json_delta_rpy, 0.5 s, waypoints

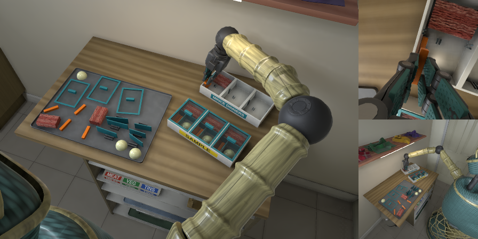R 901 -298 94, 7 16 -99, -48 -86 -17, 12. Base. Camera 43 -258 954, 58 5 -82, 16 -99 5

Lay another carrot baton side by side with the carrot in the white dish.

{"arm": {"position": {"x": 7.0, "y": -13.8, "z": -8.9}, "rotation": {"roll": -0.1, "pitch": -0.3, "yaw": -0.1}, "grip": 0.08}}
